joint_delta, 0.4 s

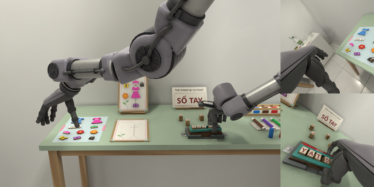R joints -38 1 89 -48 -53 112, 142 -373 29, 3 -1 -100, 17 -99 2, 24, tips 15 20 108, 23 73 110, 5 45 63, -12 43 56, -28 40 51. L joints 30 -16 51 158 46 -166, 623 -3 150, 0 0 -100, -100 0 0, 96, tips 15 12 123, 26 -105 124, 5 -106 125, -16 -106 122, -40 -102 103. Torso joints 652. Base. Camera 96 571 477, 36 -89 -30, -93 -37 -2

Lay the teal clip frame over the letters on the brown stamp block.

R528485515516446466502t500498500i500501500m500499504r500499503l500499503 L500500501500500500500 B500500500
